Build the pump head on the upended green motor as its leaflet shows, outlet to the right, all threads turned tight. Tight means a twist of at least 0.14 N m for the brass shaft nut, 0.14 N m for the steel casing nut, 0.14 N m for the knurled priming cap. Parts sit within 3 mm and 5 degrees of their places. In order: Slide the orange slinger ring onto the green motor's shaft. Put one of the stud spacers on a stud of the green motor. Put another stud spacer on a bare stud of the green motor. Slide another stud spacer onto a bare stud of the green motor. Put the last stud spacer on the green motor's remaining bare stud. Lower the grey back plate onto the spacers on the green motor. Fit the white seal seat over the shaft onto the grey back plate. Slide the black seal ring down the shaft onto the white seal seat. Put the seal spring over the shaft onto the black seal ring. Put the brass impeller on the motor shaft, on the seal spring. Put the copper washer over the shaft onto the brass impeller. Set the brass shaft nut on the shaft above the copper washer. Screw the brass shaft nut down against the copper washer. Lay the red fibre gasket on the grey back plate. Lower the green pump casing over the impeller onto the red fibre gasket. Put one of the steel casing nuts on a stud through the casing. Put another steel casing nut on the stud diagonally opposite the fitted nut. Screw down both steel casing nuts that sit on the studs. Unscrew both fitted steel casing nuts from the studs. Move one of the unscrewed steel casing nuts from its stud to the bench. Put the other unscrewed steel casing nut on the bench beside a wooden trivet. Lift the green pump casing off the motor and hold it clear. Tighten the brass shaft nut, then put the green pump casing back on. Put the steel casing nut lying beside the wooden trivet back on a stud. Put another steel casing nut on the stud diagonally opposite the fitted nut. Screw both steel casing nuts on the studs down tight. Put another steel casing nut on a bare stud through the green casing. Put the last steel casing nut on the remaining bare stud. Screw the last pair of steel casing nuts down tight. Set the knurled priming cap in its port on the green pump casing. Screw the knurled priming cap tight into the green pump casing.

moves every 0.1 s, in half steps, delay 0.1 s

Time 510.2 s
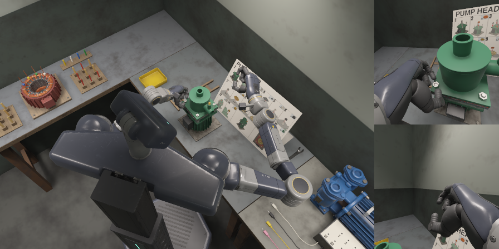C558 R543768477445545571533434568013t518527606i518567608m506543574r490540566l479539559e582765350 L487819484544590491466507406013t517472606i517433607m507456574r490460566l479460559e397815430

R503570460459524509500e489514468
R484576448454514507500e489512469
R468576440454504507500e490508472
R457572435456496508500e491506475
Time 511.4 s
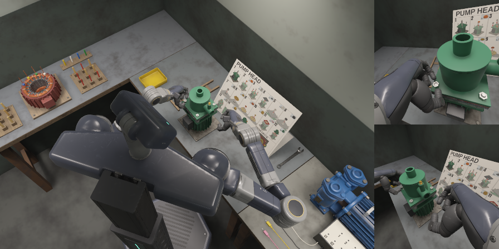C558 R525802443440576523535500594013t518527606i518567608m506543574r490540566l479539559e576772334 L487819484544590491466507406013t517472606i517433607m507456574r490460566l479460559e397815430

hold
hold
hold
R495498528498490499500
R490498561499480497500
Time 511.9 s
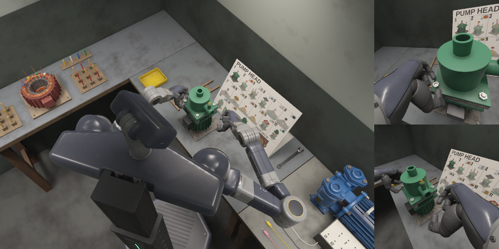C558 R524802443440577522534500594013t518527606i518567608m506543574r490540566l479539559e576772334 L487819484544590491466508406013t517472606i517433607m507456574r490460566l479460559e397815430

R488498584499474497500
R488498594501472498500
R487498596501470498500e507500621
R485504591501472498500e496500615
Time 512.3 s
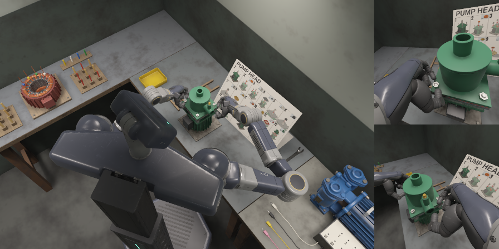C558 R522802462437578508514500599013t518527606i518567608m506543574r490540566l479539559e581771356 L487819484543590491466507406013t517472606i517433607m507456574r490460566l479460559e397815430

R486522576502476496500
R490540556501482498500
R494546532501490498500
R496544509
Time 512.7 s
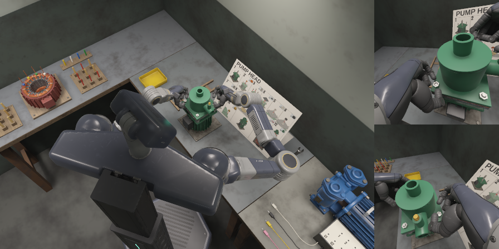C558 R520808477438578497497501600013t518527606i518567608m506543574r490540566l479539559e578774377 L487819484544590491466507406013t517472606i517433607m507456574r490460566l479460559e397815429

R498526499
hold
hold
hold
Re503494503
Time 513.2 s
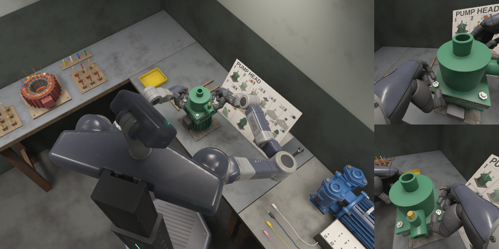C558 R520813477439579498496500600013t518527606i518567608m506543574r490540566l479539559e577777378 L487819484544590491466507406013t517472606i517433607m507456574r490460566l479460559e397815429

Re509474506
Re514456508
Re513448510
Re511450511
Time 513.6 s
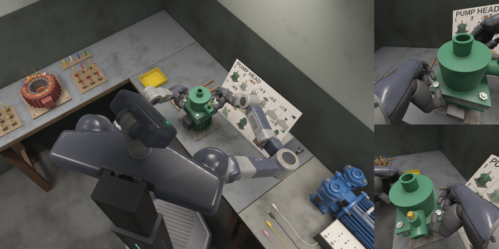C558 R520813477439579498496500600013t518527606i518567608m506543574r490540566l479539559e579772379 L487819484544590491466508406013t517472606i517433607m507456574r490460566l479460559e397815429

Re506468507
hold
hold
R500512500 L504500495494492489500t501495500i501505500
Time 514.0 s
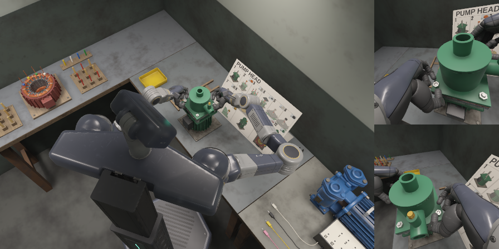C558 R520813477439579498496500600013t518527606i518567608m506543574r490540566l479539559e580765380 L487819484544590491466507406013t517472606i517433607m507456574r490460566l479460559e397815429

R502524501e496514505 L511502494487486480500
R501526498e495514507 L513504494484486476500t500497500i500502500
R498522499t500504500i500495500e496512505 L514502497483486478500t500496498i500504498m500500499r500500499
R487514499t500504499i500496499 L512502507488490487500t501489494i502511494m500500497r500500497l500500498
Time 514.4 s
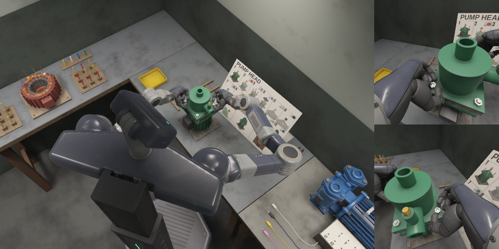C558 R520817478438579497496500600013t518527606i518567608m506543574r490540566l479539559e580767380 L490819483555583488474504404006t518468606i518437607m507456573r490460566l479460559e398818425

R477506497t501512495i502489494m500500498r500501498l500501498 L509504515t502483491i503516491m500500497
R483500484t500502500i500498499m500501500r500501500l500501500 L490502509t501488494i502510495m500500497r500500497l501500497
R489500474t500506497i501492497m500500499r500500499l501500499 L470500499t498509504i498491506m499500503r500500502l500500502
R503502486t500506497i501492497m500500497r500500497l501500498 L462500508t497510505m499500506r500500502l500500502
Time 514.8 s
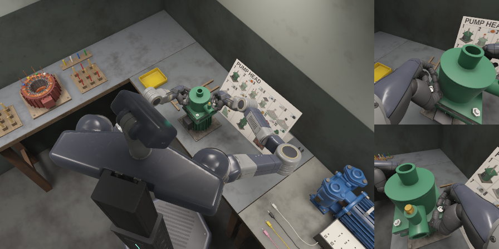C558 R518819477438579498497500600002t518535604i519559605m506544572r490540565l478539558e580767380 L492819485560579486478500403000t520459602i522447602m507456569r490460563l479460557e399818425

R517502500t501506497i502489495 L460504518t495512505m500500505r500500502
R530502495t500494504i500501501m500499504r500500502l500500502 L466508493t493509503i499497501r500500501l500501501e490508477
R539502488t499492505i499503501m500499504r500500502l500500502 L471508465t489507501e495516453
R533502509t498492504i499501500m500500504r500500502 L494504472502500501500t488504499i499500500e500510474
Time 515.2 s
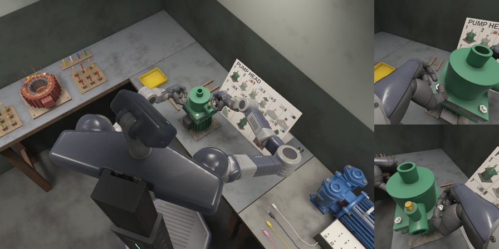C558 R521819476439579497496500600003t518536605i518564609m506543573r490540564l479539558e580769377 L485820484560579487479500402008t521471608i519438608m506456574r490460566l479461559e397820418

R508498533t499497501i500498499r500500501l500500501 L525498491t498498499
R488500525i500499499 L538498487t501496499
R475500498t500501499i500499499r500500501 L535502478t502496499
R461498499t502503499e498488514 L525500502i501504499
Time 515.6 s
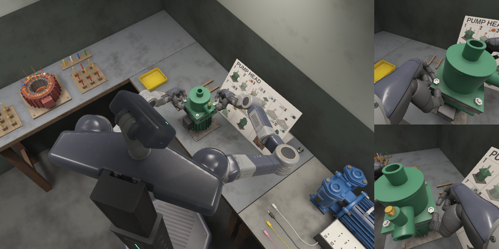C558 R523819480439579497496501600008t516530607i518563608m506543574r490540566l479539559e579770381 L488819482560579487478501402009t516470607i517435609m506456574r490460566l478461560e398820420

R457498506t504502500i500499500e497486524 L519500527t501499500i500504499
R470498488 L499504523i500502499
R495500464t503504498 L477506508i500499500m499500503
R508500469 L467500506i500499500
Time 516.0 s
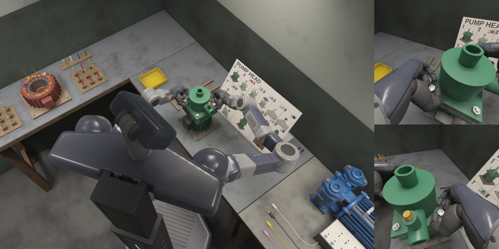C558 R517819479439579498497500600007t518531607i518562608m506544575r490540566l479539559e579768382 L491819485560579486478500403005t518469607i518439608m506457574r490460566l478461560e398818425

R516502487t499500500 L464498514
R524500495m500499499 L468498494t497497497
R532502491 L480500470t498496497m500500499
R523502512i501495498e497504507 L507500473
